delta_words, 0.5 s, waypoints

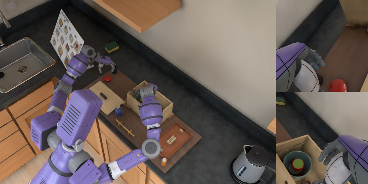R 68 1379 1039, -5 100 7, 35 -4 93, 44, tips 15 17 124, 24 76 125, 6 77 125, -10 41 65. L -209 1488 1348, 0 100 1, -97 0 -24, 64, tips 15 -8 124, 24 -86 126, 6 -87 125, -10 -40 66. Base. Camera 1596, 0 79 61, 100 -1 0

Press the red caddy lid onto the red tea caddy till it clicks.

R right 59 down 28 near 194 tipaway 4 cw 16 tipleft 8 close 1t500500500i500499500m500500500r500500500 L right 0 tipaway 0 open 1t500500500i500500500m500501500r500500501
